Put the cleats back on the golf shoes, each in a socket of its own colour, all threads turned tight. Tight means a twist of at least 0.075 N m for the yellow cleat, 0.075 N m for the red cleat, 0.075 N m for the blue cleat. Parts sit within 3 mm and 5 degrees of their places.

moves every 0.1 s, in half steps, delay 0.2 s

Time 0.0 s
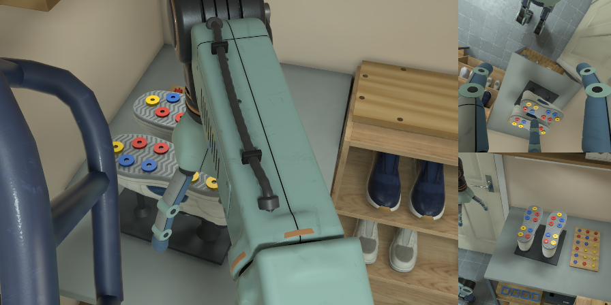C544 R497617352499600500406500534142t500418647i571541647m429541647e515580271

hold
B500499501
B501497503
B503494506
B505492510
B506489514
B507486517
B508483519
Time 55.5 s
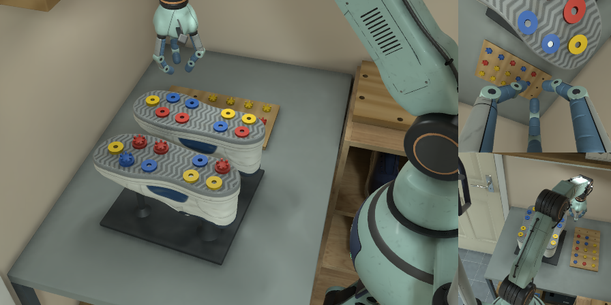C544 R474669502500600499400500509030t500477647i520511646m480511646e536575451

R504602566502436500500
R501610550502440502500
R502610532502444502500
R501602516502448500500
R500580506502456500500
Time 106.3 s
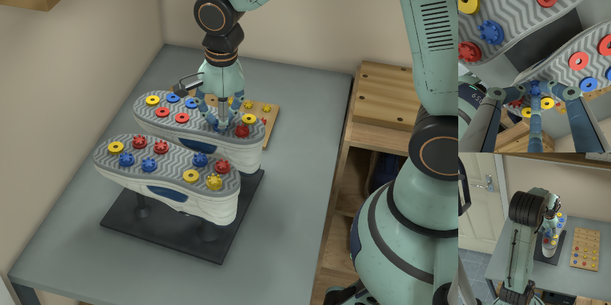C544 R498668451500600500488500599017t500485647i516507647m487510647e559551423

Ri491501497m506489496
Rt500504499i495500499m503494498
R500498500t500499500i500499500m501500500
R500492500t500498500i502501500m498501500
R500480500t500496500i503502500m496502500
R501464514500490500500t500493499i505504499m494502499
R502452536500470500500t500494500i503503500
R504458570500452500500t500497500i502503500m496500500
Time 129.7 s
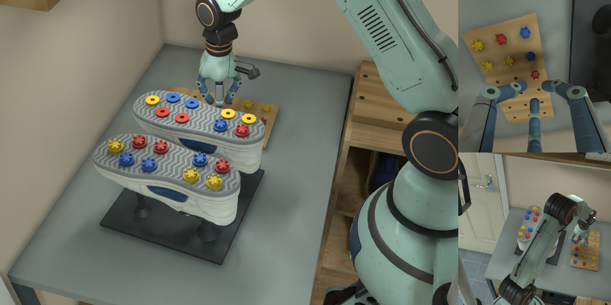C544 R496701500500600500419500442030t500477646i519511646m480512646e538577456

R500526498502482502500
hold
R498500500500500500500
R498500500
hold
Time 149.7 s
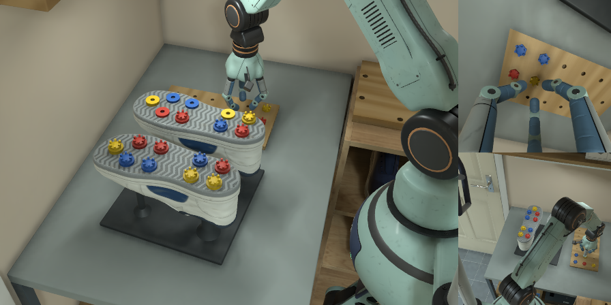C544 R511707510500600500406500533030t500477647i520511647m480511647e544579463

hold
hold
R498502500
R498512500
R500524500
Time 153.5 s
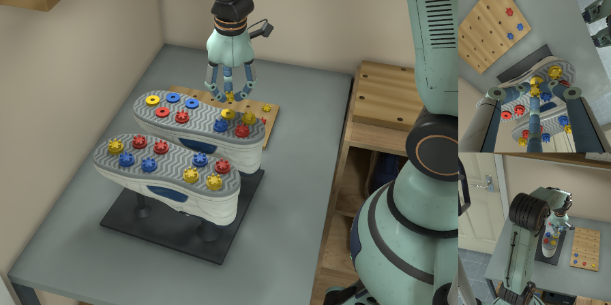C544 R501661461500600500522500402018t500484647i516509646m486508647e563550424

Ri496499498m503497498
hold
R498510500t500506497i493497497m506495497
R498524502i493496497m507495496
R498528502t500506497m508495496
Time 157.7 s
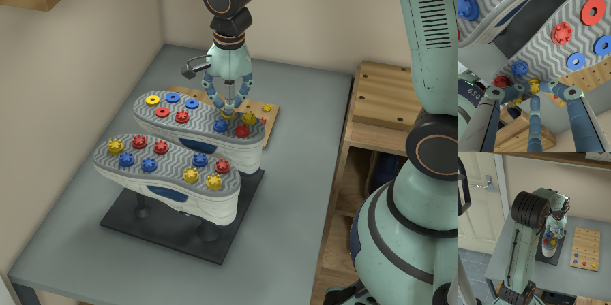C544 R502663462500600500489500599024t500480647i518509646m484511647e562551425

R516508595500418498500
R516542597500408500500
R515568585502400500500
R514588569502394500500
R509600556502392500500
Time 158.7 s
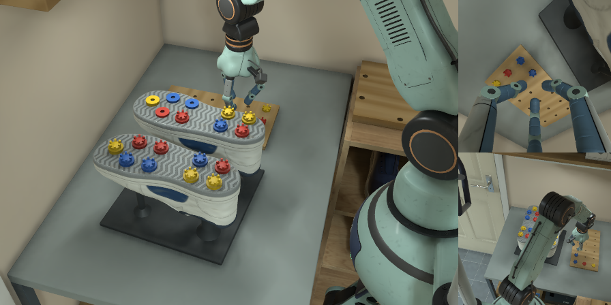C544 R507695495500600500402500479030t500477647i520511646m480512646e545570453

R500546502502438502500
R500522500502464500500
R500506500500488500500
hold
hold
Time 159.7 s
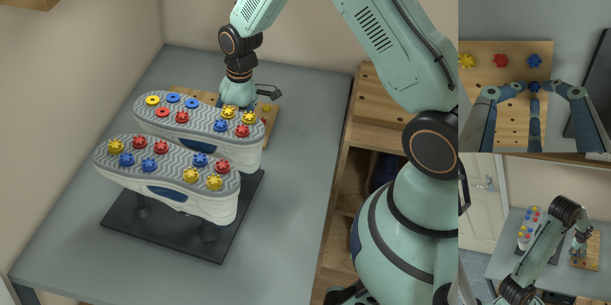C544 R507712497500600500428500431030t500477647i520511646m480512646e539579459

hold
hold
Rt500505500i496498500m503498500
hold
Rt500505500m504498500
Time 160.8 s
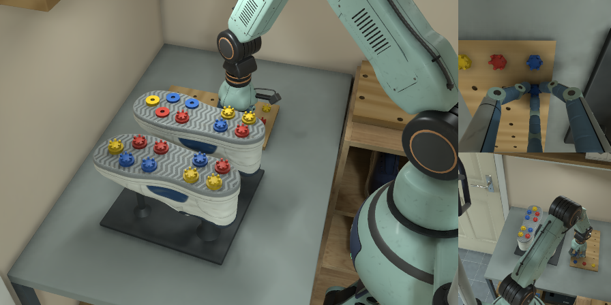C544 R507714497500600500428501431018t500484647i515509647m485509647e539579459

R500488500m503498498
R500468500500498500500
R498436498500484500500
R496408496500470500500
R489386489500460500500
R481376481500452500500
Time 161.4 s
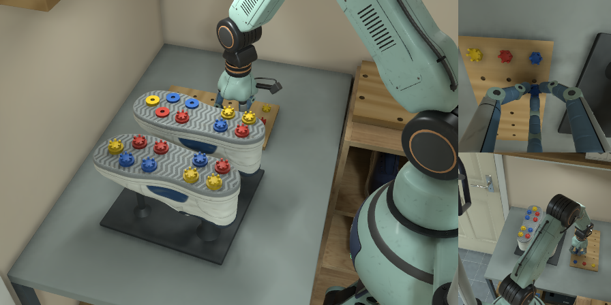C544 R507698496500600501439501421018t500484647i515508646m485509646e543572454

R472376470498446500500
R462382460498444498500
R449392447500442498500
R438410433500442500500
R429440424498444500500
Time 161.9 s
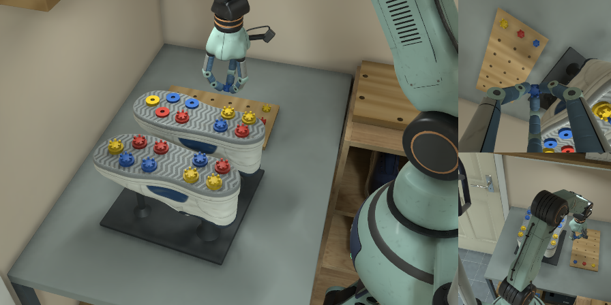C544 R498669487500600501481501402018t500484647i515508646m485509646e552558438

R429468424498448500500
R444498441498456500500
R466514464498466500500
R483514483500480500500
hold
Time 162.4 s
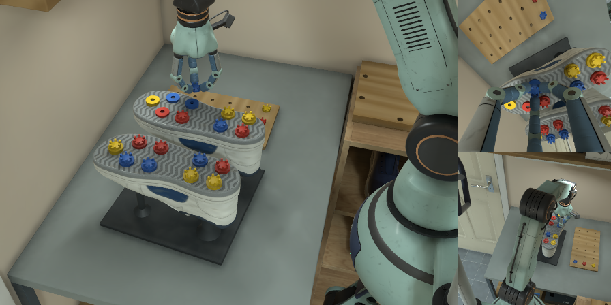C544 R482662469500600500527500404018t500484647i515508646m485509646e549558431

hold
hold
R500514502t500504498i495497497m505498498
R500528502t500505497i493496496m507496497
R500526502
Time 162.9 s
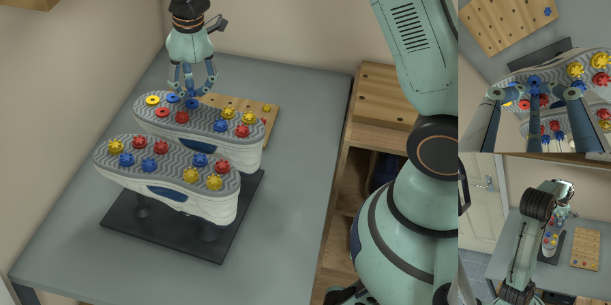C544 R482663469500600500528501404018t500484646i514508646m485509646e548558432

R500516502500504500500t500505498
R500508500500520500500i494496497
R500502500500542500500
R500500500500574500500
R500500500500602502500
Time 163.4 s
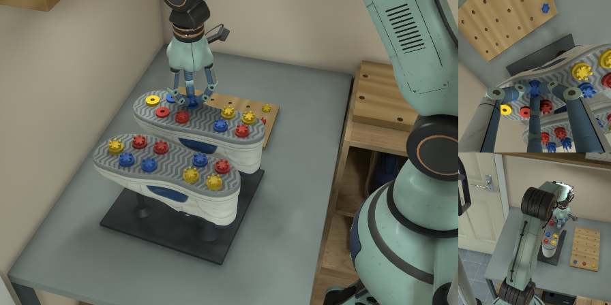C544 R482667469500600500505500400017t500484646i514508646m486509646e546559433

R500500498500612502500
R500500498500614500500
R500500500500616500500
R500500500500616500500
R500500500500618502500i493498497
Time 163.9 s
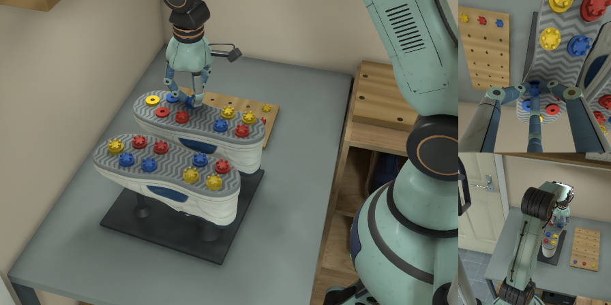C544 R482668469500600501422500437017t500484646i515507646m486509646e546560433

R500500500500616502500
R500500500500616500500
R498500500500614500500
R498500500500612502500
R498500500500606502500
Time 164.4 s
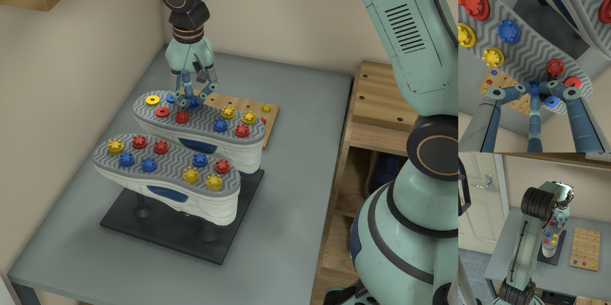C544 R482668469501600500408500540017t500484646i515508646m486509646e546560433

R500500500500594500500
R498500500500580500500
R498500500500564502500
R500498500500552502500
R500498502500544500500
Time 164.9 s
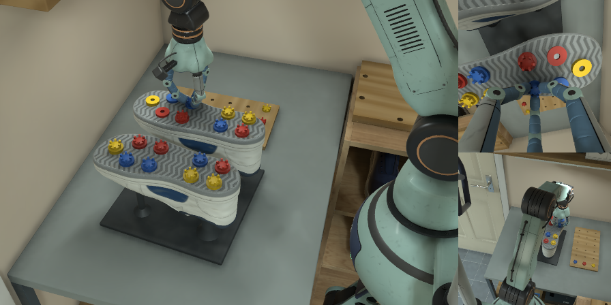C544 R482668469500600500471500596017t500484646i514508646m486509646e546560433

R498500502500540500500m506495497
R498500500500536500500
R500498500500536500500
R498498502500538500500
R498500502500536500500i492500497m505493497
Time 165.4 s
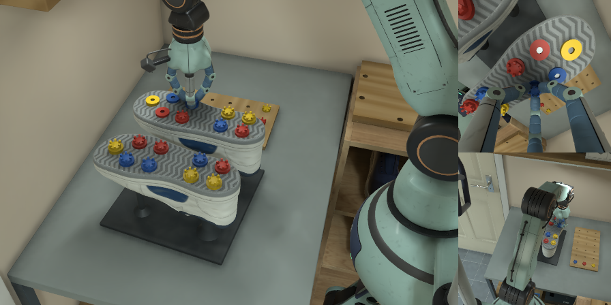C544 R482668469501600500507500600017t500484646i515507646m487510646e546560433

R500498500500526502500
R500498500500518502500
R498500502500514500500
R498500502500512500500i491501497m504492496
R500500500500498500500
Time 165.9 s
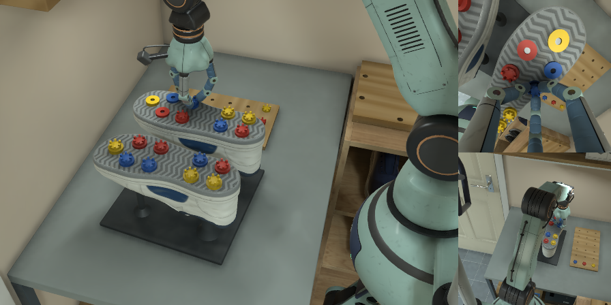C544 R482668469500600499526501597017t500484647i515507646m487510646e546560433

hold
Rm503491497
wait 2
R500498500t500504498i494500498m503495498
R500496500t500501499i498500499m501498499
R500484500t500499500i501501500m499501500
R502470504500498500500t500497500i503502500m497502500
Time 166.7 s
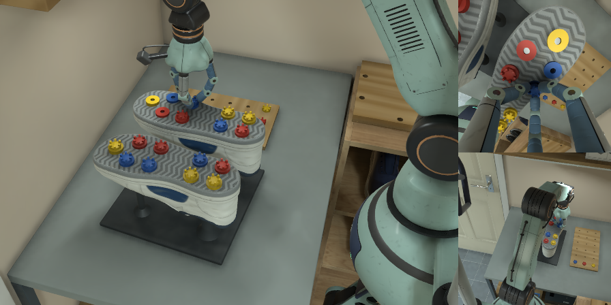C544 R482668469500600499525501597017t500484646i515507646m486509646e546560433

R515462517500486500500t500495500i504502500m496503500
R534464536500472500500t500494500i504503500m496502500
R556484561500462500500t500496500
R573508578500454500500i502502501m498500501
R577532586500448498500
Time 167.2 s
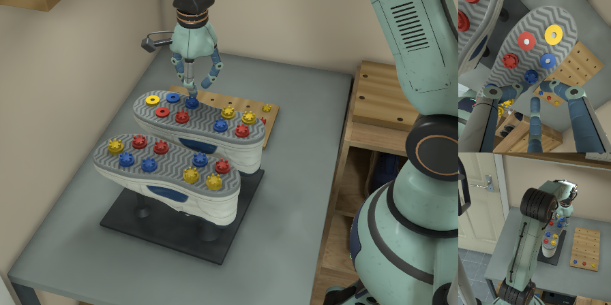C544 R487660475500600500511500599027t500478646i519510646m482512646e552557433

R573550582502444498500
R571564578502438500500
R568570574500436500500
R564578570500436498500
R560584567502438500500
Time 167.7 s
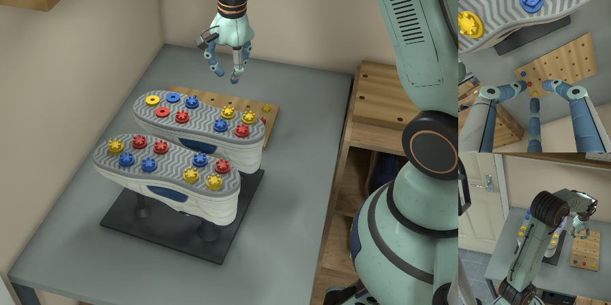C544 R507672497500600499460500592030t500477646i520511647m480512647e554561446

R556588563502440500500
R556590559502440500500
R547588551502444500500
R538586542502450500500
R524566527502458500500
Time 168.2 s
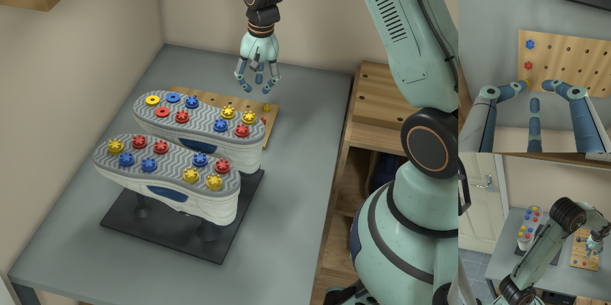C544 R522695514500600499417500556030t500477646i520511647m480512647e552573463

R513546513502464500500
R504522504502480500500
R500508500500494500500
hold
hold
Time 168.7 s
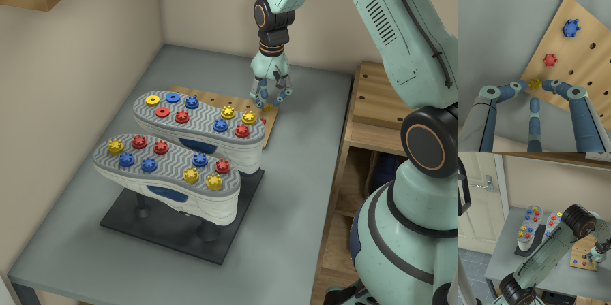C544 R527709520500600500404500528030t500477646i520511647m480512647e551579470

R500512500
R498526500
R498526500
R500518500502500498500
R500508500
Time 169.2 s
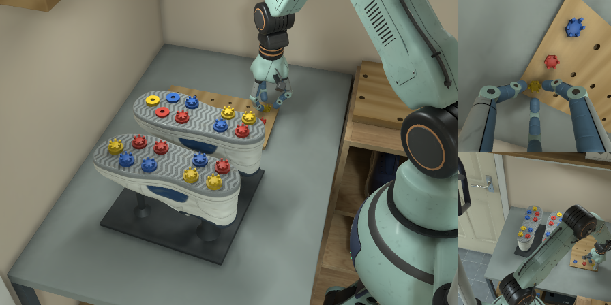C544 R527712520500600500404500528030t500477646i520511647m480512647e550582472

hold
hold
Rt500505500i496498500m505497500
hold
Rt500505500i495498500m505497500
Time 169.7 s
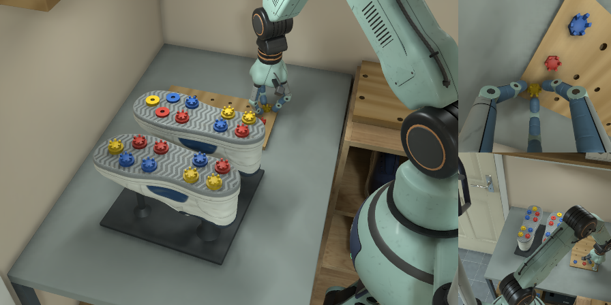C544 R527714520500600501404500528029t500478647i520511647m481511647e550582472

Rt500505500i495498500m505497500
Rt500505500i496498500m505497500
Rt500500499i498499500m505497500
Rt500502499i497498499m504498498
Rt500503498i496498497m504497497
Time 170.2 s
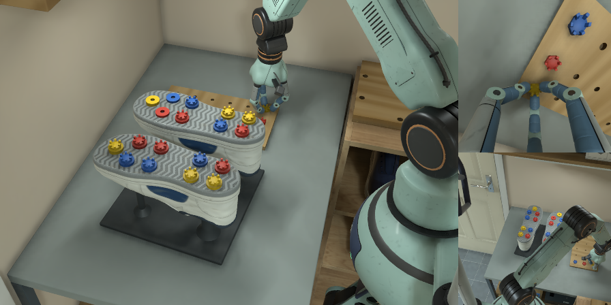C544 R527713520500600501404500528018t500483647i516509647m486508648e550582472

R502502498
R502488498i496498498
R498470498500498500500
R490446495500482500500
R481430485498464500500
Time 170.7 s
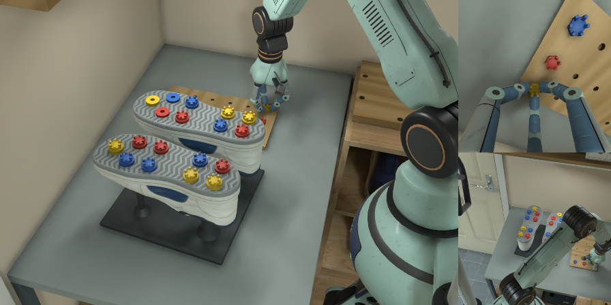C544 R527711520500600501404500528018t500483646i515509646m486508647e550580470

R467412476498452500500
R454398467500444500500
R444396459500436500500
R437406456498432498500
R431412452498428498500
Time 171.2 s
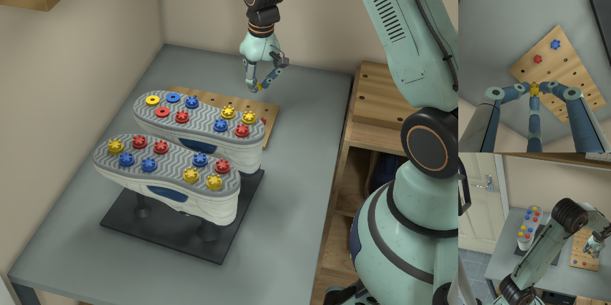C544 R517686512500600501402500482018t500483646i515509646m486508647e552567456

R425418448498424500500
R421428443498422500500
R414436439498420500500
R408446435500420500500
R406460433500422500500
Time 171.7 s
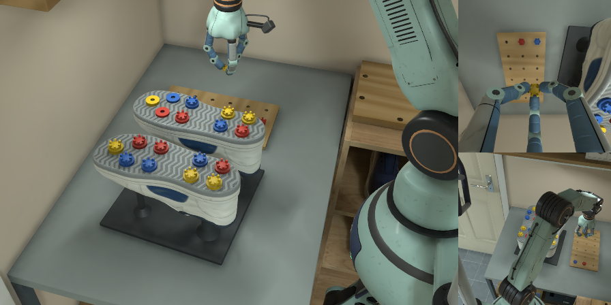C544 R496665497500600500439500421018t500483646i515509646m486508647e550561443

R402472430498426500500
R404486431498430500500
R408500433498434500500
R416510441498440502500
R439518455498448502500i497497499
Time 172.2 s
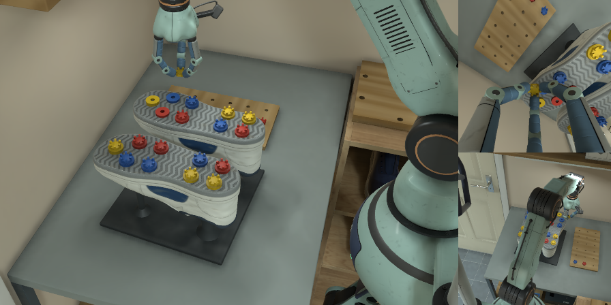C544 R470659478501600500503500400018t500483646i515509646m486508647e540565437

R462520472500458502500
R483512487500476502500
R496502498
R500500502
R500500502500500500500
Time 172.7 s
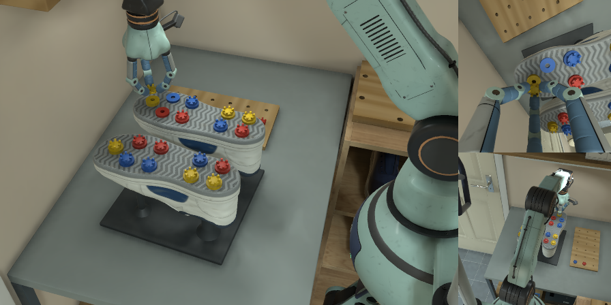C544 R461662471500600500533500406018t500483646i515508647m486508647e534569436

hold
R500504500t500505498i495497497m505497498
R500516500t500506497i493495496m507496496
R498528500i492495496
R498528500
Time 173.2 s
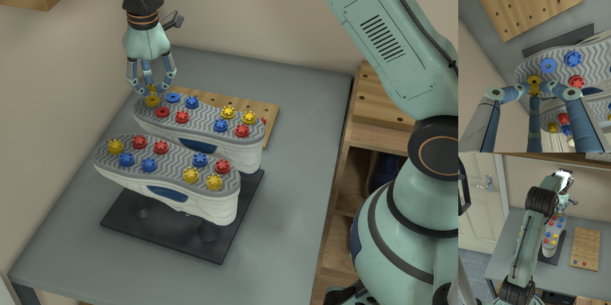C544 R461663471500600500533500406017t500483646i515508646m486508647e534570436

R500518500500504500500t500506498m507496497
R500508500500520500500
R500502500500540500500
R500500500500574500500
R500502502500602500500
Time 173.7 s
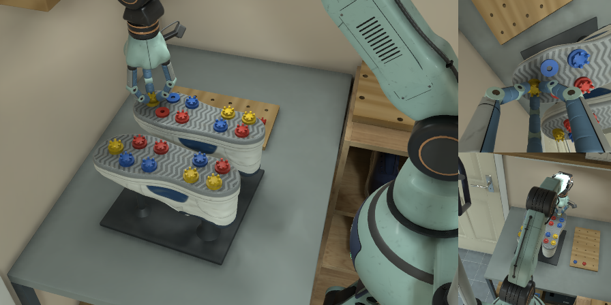C544 R461667472500600500511500401017t500483647i515507646m487508646e532571437

R500502502500612500500
R500502500500614500500
R500502500500618500500
R500502500500618502500
R502502500500616502500i492497496m506495497
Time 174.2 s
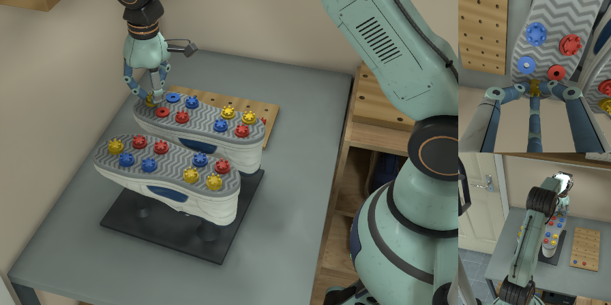C544 R461668472500600500426500433017t500483646i515507646m487508646e532571437

R502502500500618500500
R500502500500616500500
R500500500500616500500
R500500500500614500500
R500502500500606502500
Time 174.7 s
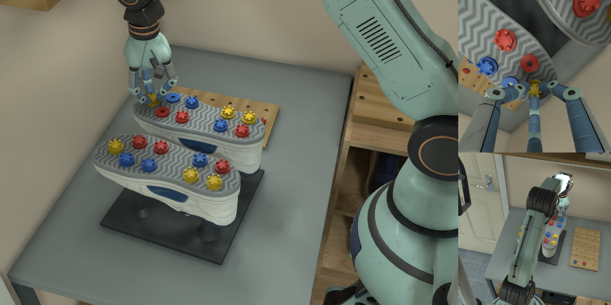C544 R461668472500600500411500545017t500484646i515508646m486508647e532571437

R500502500500594502500
R500500500500580500500
R500500500500564500500
R500500498500550502500
R500500498500544502500i491498497m505493497
